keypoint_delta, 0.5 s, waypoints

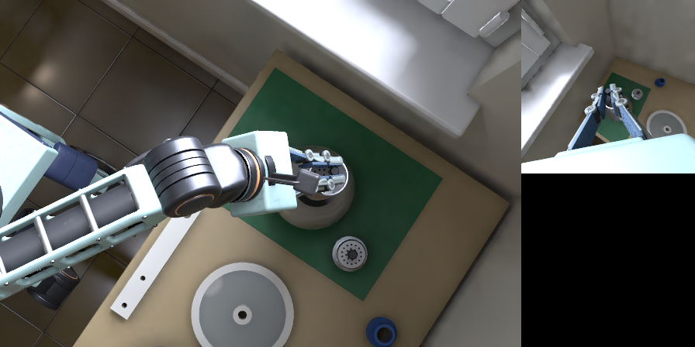R 105 932 80, 64 76 9, 14 0 -99, 12. Base. Camera 1345, 1 100 8, 100 -1 0

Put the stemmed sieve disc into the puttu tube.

R500553500501501489498501511 B500500500
